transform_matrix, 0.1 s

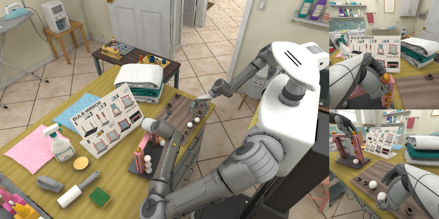R 440 -254 86, -15 55 -82, 97 25 0, 51, tips 13 17 134, 26 84 135, 7 85 136, -11 43 71. L 587 49 211, 7 -54 -84, -99 -13 0, 24, tips 15 -30 134, 25 -70 135, 7 -70 135, -12 -47 60. Base. Camera 157 669 1120, 35 -60 -72, -87 -50 -1
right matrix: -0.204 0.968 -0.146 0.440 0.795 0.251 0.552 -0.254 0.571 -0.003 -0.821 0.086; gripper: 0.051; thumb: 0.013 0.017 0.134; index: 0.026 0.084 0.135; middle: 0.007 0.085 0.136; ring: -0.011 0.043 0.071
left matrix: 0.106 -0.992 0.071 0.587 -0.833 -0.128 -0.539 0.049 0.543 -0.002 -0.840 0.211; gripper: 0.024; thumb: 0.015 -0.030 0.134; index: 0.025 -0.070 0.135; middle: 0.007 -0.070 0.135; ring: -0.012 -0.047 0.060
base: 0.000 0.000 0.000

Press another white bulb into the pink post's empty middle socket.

right matrix: -0.205 0.968 -0.146 0.440 0.795 0.251 0.552 -0.254 0.571 -0.003 -0.821 0.087; thumb: 0.014 0.016 0.134
left matrix: 0.107 -0.992 0.070 0.587 -0.833 -0.128 -0.539 0.049 0.543 -0.001 -0.840 0.210; gripper: 0.009; thumb: 0.020 -0.073 0.114; index: 0.022 -0.048 0.127; middle: 0.006 -0.048 0.125
